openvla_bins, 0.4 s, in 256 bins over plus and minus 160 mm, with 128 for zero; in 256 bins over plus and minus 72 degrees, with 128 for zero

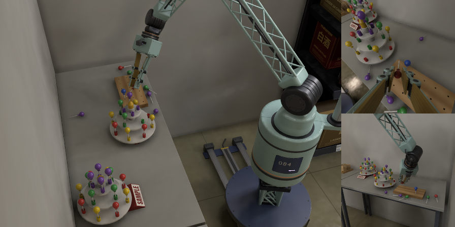R -183 -155 2019, -32 94 15, -73 -34 59, 23. Base. Camera 1397, 0 -72 -69

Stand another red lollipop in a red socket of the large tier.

120 126 103 135 157 126 0 128 128 128
